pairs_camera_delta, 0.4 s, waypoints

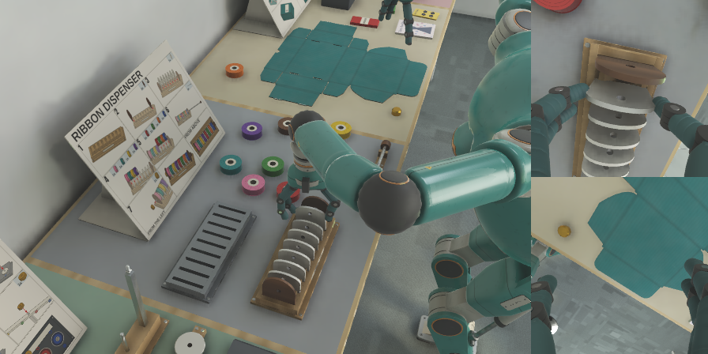R 372 -426 1572, 1 73 68, -29 -65 70, 126, tips 0 -75 146, 12 74 147, -12 74 147. L 98 80 1230, 7 74 67, 97 10 -21, 71, tips 0 42 146, 12 -38 147, -12 -53 146. Base. Camera 1750, -1 -73 -68

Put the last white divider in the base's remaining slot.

R: position x=+0 y=+0 z=+0 middle middle_x=+0 middle_y=+0 middle_z=+0 | L: position x=+4 y=+7 z=+5 rotation rx=+1.7 ry=-2.7 rz=+2.9 grip=-15 thumb thumb_x=+0 thumb_y=-13 thumb_z=-1 index index_x=+0 index_y=+20 index_z=-3 middle middle_x=+0 middle_y=+0 middle_z=-1
